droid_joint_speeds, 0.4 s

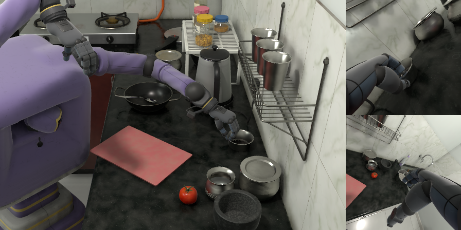R joints 141 0 -66 81 -91 114 -98, 411 46 428, 0 0 -100, 100 0 0, 83, tips 17 -11 104, 26 92 107, 7 92 107. L joints 16 70 -6 103 36 -46 42, 573 528 28, 32 9 -94, -91 -24 -34, 0, tips 17 -32 105, 26 -47 106, 7 -47 106. Torso joints 231. Camera 1279 -499 896, -59 61 -53, 72 69 0

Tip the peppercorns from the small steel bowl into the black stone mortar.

[0.00, 0.00, 0.00, 0.00, 0.00, 0.00, 0.00, 0.00, 0.000, 0.000, 0.000, 0.000, 0.000, 0.000, 0.000, 0.000, 0.000, -0.03, 0.02, 0.02, 0.02, 0.00, -0.01, 0.02, 1.00, 0.000, 0.000, 0.000, 0.000, 0.000, 0.000, 0.000, 0.000, 0.000, 0.000]
